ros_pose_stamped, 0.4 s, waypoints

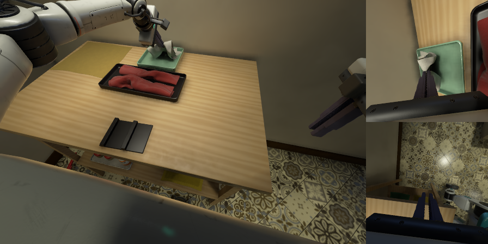R 430 -283 103, -1 0 -100, -100 -2 1, 11. L 792 298 93, 67 1 -75, -75 -1 -67, 2. Base. Head 14 54. Camera 140 18 423, 56 14 -81, 25 -97 0
right_pose: {position: {x: 0.4300, y: -0.2834, z: 0.1032}, orientation: {x: 0.712, y: -0.702, z: -0.004, w: 0.001}}
right_gripper: {position: 0.0109}
left_pose: {position: {x: 0.7925, y: 0.2978, z: 0.0927}, orientation: {x: -0.665, y: 0.656, z: -0.249, w: 0.256}}
left_gripper: {position: 0.0023}
base: {forward: 0.0000, left: 0.0000, turn_left: 0.000}
head: {pan: 0.251, tilt: 0.948}

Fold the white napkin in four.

right_pose: {position: {x: 0.4301, y: -0.2836, z: 0.1031}, orientation: {x: 0.712, y: -0.702, z: -0.004, w: 0.001}}
left_pose: {position: {x: 0.7743, y: 0.2978, z: 0.0748}, orientation: {x: -0.675, y: 0.667, z: -0.220, w: 0.227}}
left_gripper: {position: 0.0000}
